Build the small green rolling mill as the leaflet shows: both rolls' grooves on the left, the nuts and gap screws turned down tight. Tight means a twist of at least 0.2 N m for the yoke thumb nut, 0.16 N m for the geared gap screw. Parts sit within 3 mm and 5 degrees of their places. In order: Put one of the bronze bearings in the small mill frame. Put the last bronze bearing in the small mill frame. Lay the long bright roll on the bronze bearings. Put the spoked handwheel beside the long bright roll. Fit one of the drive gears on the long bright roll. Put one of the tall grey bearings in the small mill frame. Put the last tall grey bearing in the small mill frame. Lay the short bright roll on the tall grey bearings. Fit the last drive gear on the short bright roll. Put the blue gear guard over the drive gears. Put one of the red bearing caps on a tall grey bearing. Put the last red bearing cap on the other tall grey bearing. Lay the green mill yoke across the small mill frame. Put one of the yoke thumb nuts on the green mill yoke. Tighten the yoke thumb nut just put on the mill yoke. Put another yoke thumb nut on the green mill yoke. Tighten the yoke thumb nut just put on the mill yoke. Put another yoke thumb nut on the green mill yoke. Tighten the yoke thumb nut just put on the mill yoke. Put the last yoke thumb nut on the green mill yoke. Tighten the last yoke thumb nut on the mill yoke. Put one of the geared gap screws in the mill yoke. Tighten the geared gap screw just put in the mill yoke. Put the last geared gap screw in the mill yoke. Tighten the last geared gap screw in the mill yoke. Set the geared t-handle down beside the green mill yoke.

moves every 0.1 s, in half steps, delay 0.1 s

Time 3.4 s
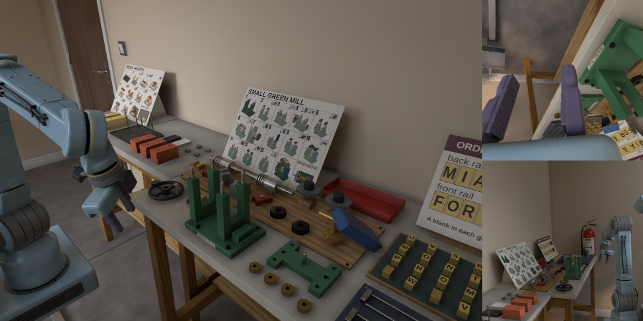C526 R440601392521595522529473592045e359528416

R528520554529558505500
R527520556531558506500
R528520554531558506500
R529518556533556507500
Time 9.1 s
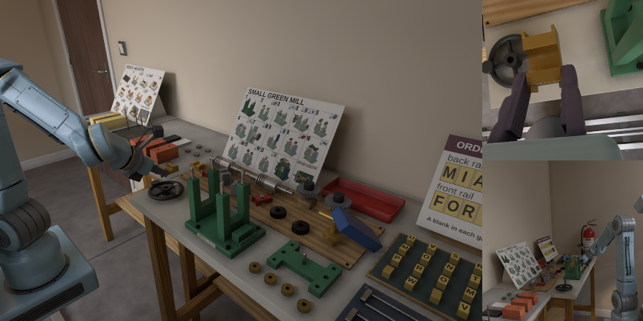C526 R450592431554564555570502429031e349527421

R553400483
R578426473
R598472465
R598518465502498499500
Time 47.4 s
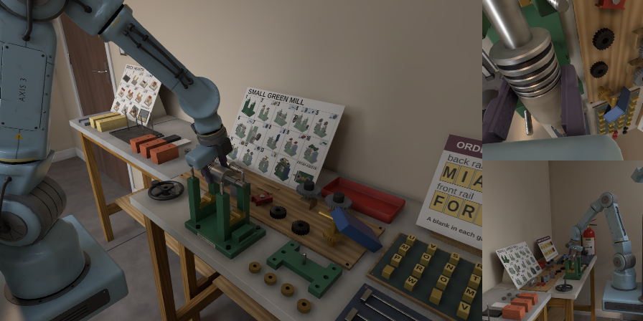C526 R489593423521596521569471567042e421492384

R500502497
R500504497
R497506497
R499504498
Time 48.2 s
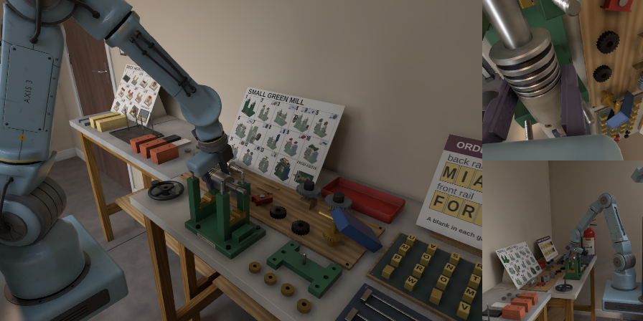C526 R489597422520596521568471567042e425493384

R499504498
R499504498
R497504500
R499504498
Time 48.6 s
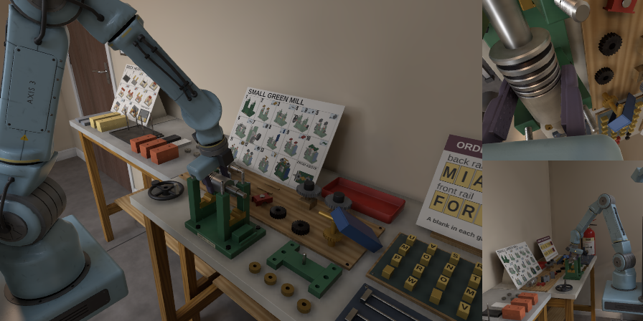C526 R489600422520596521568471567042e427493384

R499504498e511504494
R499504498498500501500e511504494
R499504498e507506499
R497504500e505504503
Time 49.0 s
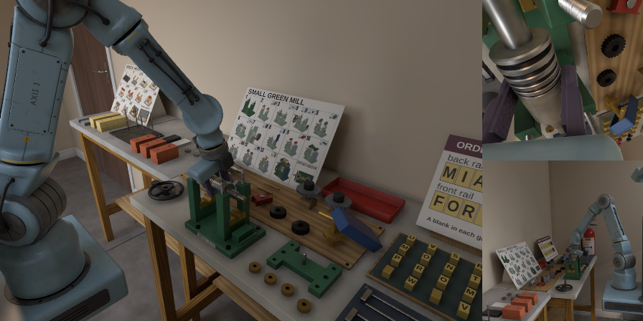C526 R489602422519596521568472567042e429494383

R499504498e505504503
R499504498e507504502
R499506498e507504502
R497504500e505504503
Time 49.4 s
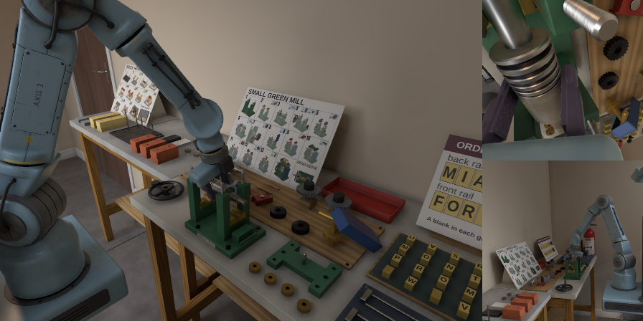C526 R489605422520596521568472567042e431495384

R497504500e505504503
R499504498e505504503
R499504498e505504503
R499504498e504504502
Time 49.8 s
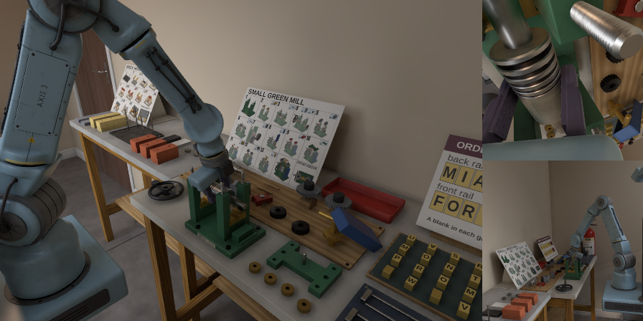C526 R489607422519596521568472567042e433496384

R499504498e506506501
R499504498e505506503
R497502500
R497502500
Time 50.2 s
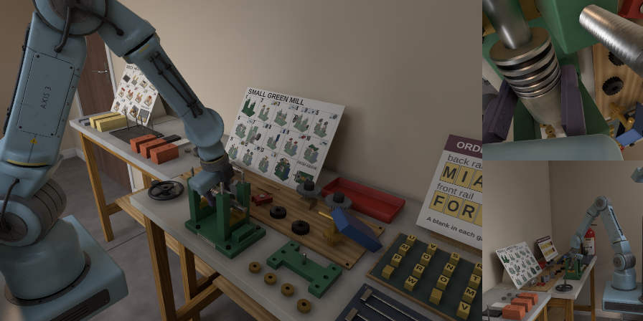C526 R489610422519596521568472567042e434497385

R499504498
R499506498
R499504498
R499504498
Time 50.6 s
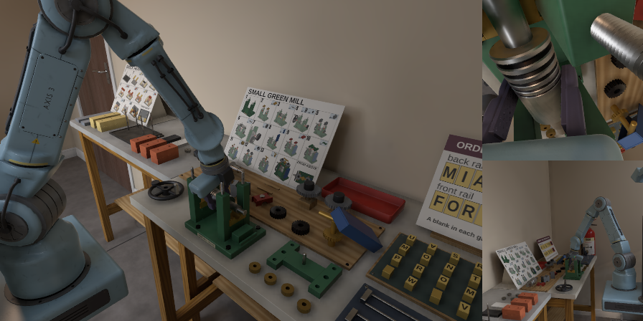C526 R489612422520596520568472567042e436497386

R499508498
R499508498
R499494498498500501500
R499494498501502502500
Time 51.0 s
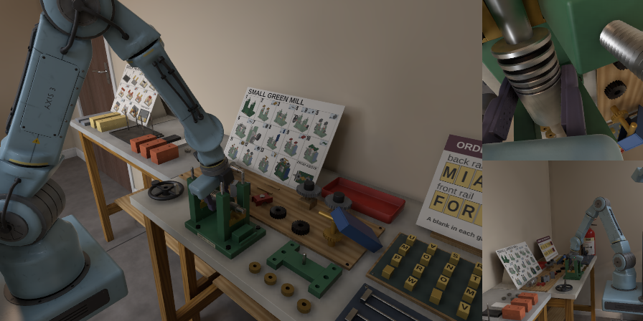C526 R489612422519596520568472568042e436498386

hold
R499494498
R499494498498500501500
hold
hold
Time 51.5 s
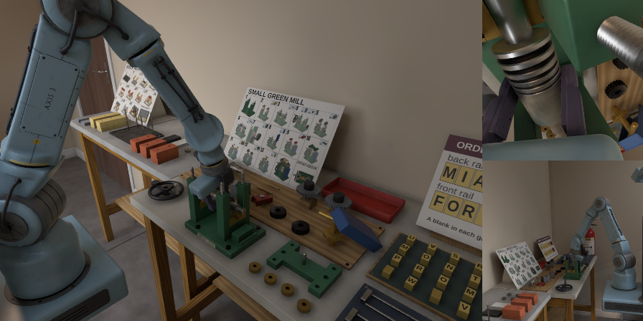C526 R489612422519596520568472568042e436498386

R497496500
R497498500
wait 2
R499500498
R498500501
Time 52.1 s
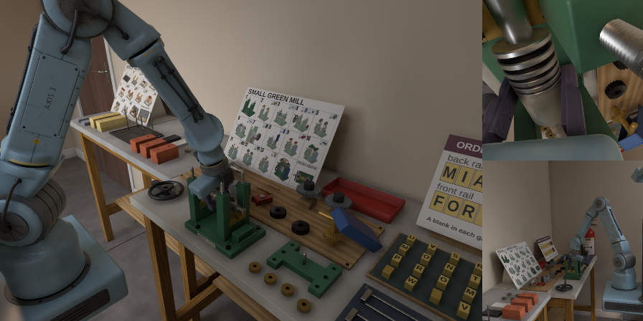C526 R489612422520596520568472568042e436498386

R500498500
R499498498
R500498500503500500500
R500498500501498502500
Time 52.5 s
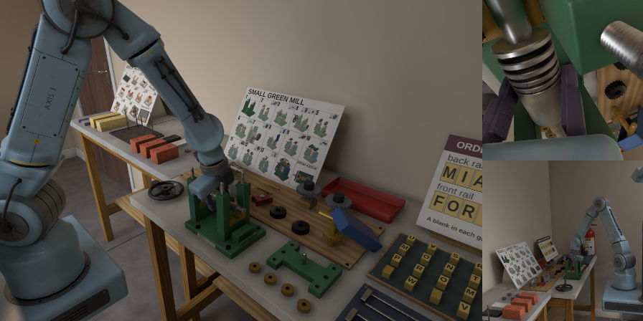C526 R489612422519596520567472568042e436498386

R500498500501496502500
R500498500500496500500
hold
R500498500
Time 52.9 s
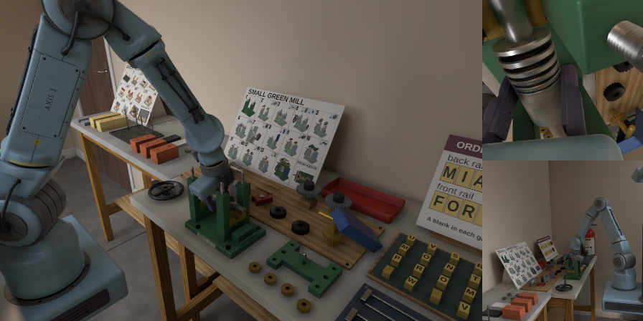C526 R488612422519596521566472570042e437498385

R500498500
R500500500498500501500
R500502500
hold
R499502498498500501500
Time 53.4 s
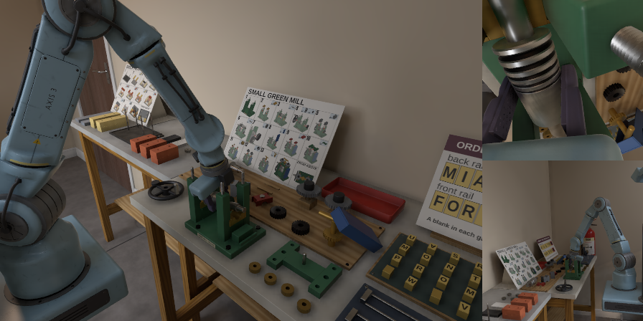C526 R488613422519596520565473571042e437498386

hold
R499502498498498501500
hold
R499500498
R499498498
hold
R499498498498500501500
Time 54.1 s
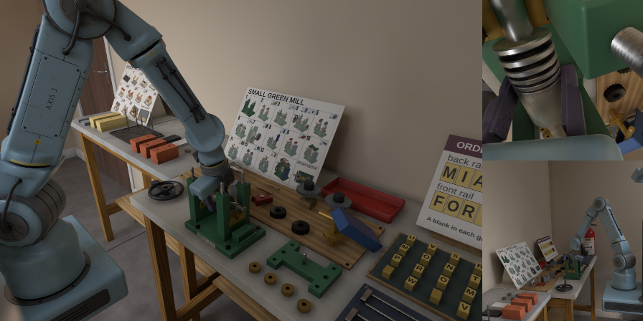C526 R488613422518596519565474571042e437498386

hold
R500498500
hold
R500498497
R499496496
R497498497
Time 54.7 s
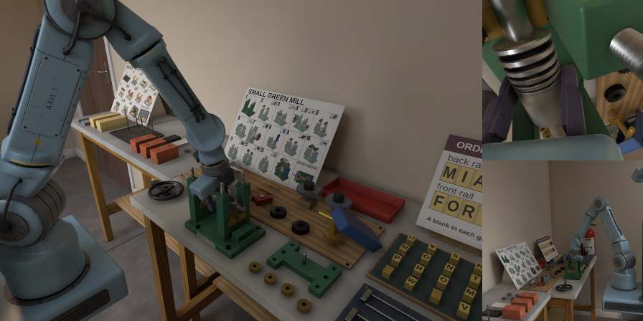C526 R488613422517597519565474571042e437498386

R497498500
hold
R496498498
R497498500
R497498503
R500498503
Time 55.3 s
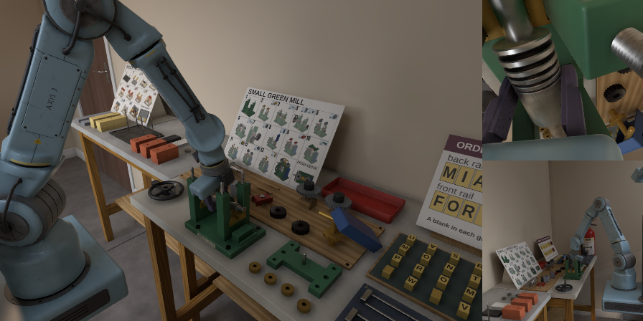C526 R488613422518597519565474571042e437498386

hold
R502498499
hold
hold
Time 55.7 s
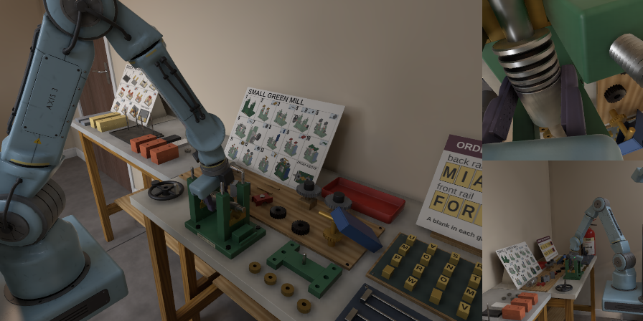C526 R488613422517597519565474571042e437498387

R499498498
R499498498500502500500
R502498499
R503498497
R503498495
R503498495
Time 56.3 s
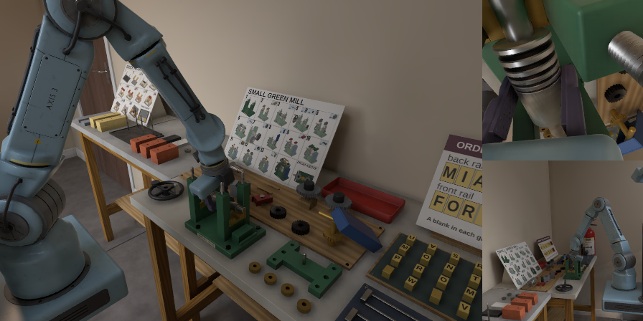C526 R488613422517597519566474571042e437498386

R503498495
R502498493
hold
R498500494
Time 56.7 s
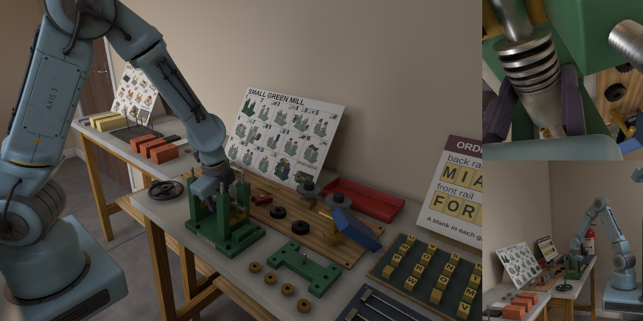C526 R489613422518597519566474571042e437498386

R493498495
hold
R490500498
R490500498
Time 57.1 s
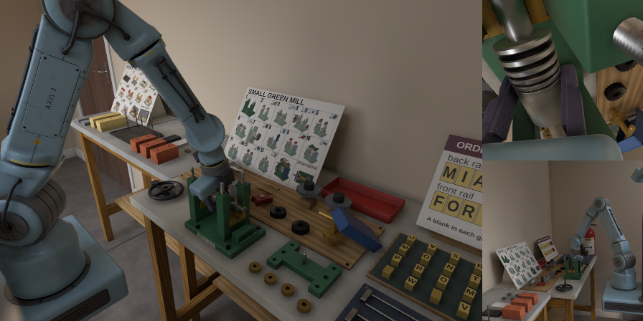C526 R488613422518596519565473571042e437498386

R490498500
R488498502
R491500502
R494498502
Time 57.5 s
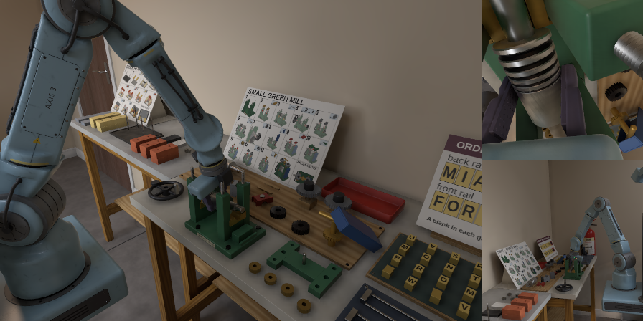C526 R488613422518596519566474570042e436498387

R496498498
R497498497498502501500
R499498498498504501500
R497498500
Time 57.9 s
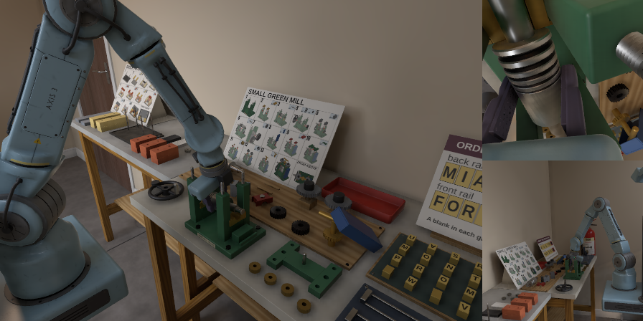C526 R488613422518597519567474569042e437498387

R497498500500502500500
R497500500
hold
R498498501500500503500
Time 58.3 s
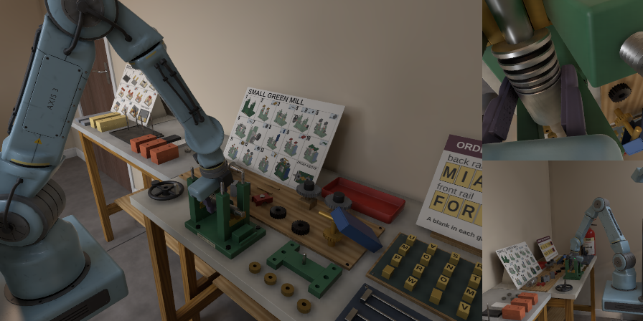C526 R488614422518597519568474568042e437498387

R498500501
hold
R497498500
R499498498500500503500
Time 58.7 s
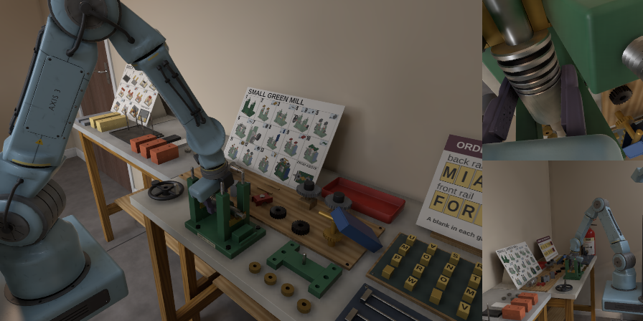C526 R488615422517597519568474569042e438499387

R499500498
R497500500
R497500500500500500500
R499500498
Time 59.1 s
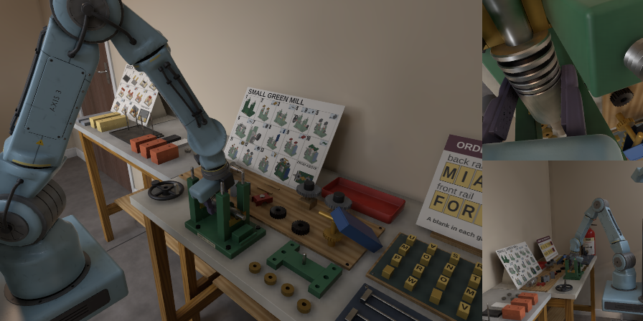C526 R488616422516597520568475569042e440499386

R499500498500500503500
R499498498500500503500
R499500498
hold
R499502498
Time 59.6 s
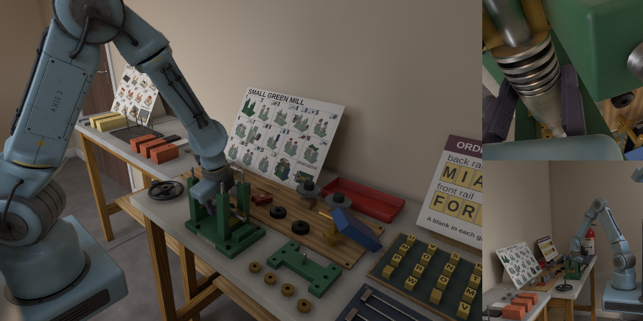C526 R488616422515597520568475569042e440500386

hold
R500502500
R500502500498500501500
R500494500
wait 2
